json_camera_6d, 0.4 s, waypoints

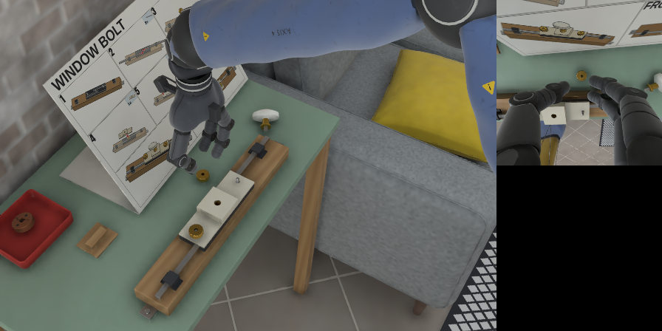R -88 -19 1197, 0 64 77, 61 -61 51, 32, tips 0 -28 176, 15 26 178, -15 27 178. Base. Camera 992, 0 -64 -77
{"arm": {"position": [-0.088, -0.019, 1.197], "rotation": [-0.795, -0.464, 0.390, 0.606, -0.611, 0.510], "gripper": 0.032, "thumb": [0.000, -0.028, 0.176], "index": [0.015, 0.026, 0.178], "middle": [-0.015, 0.027, 0.178]}, "base": [0.000, 0.000, 0.000]}

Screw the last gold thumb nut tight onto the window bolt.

{"arm": {"position": [-0.088, -0.004, 1.226], "rotation": [-0.858, -0.394, 0.329, 0.514, -0.658, 0.551], "gripper": 0.031, "thumb": [0.000, -0.027, 0.176], "index": [0.015, 0.025, 0.177], "middle": [-0.015, 0.027, 0.178]}, "base": [0.000, 0.000, 0.000]}
